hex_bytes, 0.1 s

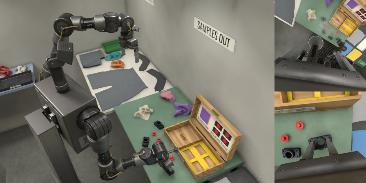R 67 1313 915, 22 97 13, 51 0 -86, 39. L -106 696 1217, 0 100 0, 65 0 -76, 110. Base. Camera 1376, -6 61 79, 100 9 0

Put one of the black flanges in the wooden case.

8BD87B7E07F27FE839C51800800800800800800000800800800
